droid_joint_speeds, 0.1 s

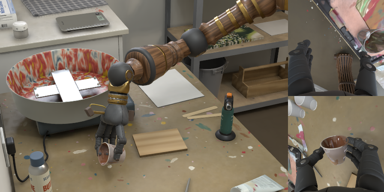R joints 19 49 69 -119 67 -71, 619 -599 85, 51 11 -85, -50 -77 -39, 53, tips 0 -37 145, 23 35 147, 0 33 147, -23 32 146. L joints 53 0 62 0 -115 90, 698 238 175, 0 0 -100, 0 -100 0, 126, tips 0 76 145, 23 -74 147, 0 -74 147, -23 -74 147. Torso joints 734. Camera 1559 -44 924, -78 -37 -51, -42 91 -1

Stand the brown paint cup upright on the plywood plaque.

[-0.99, 0.38, 0.73, 0.83, -1.29, -0.47, 0.70, 0.000, 0.000, 0.000, 0.000, 0.000, 0.000, 0.000, 0.000, 0.000, 0.000, 0.000, 0.000, 0.01, -0.01, -0.03, 0.00, 0.01, 0.00, 0.00, 0.000, 0.000, 0.000, 0.000, 0.000, 0.000, 0.000, 0.000, 0.000, 0.000, 0.000, 0.000, 0.000]
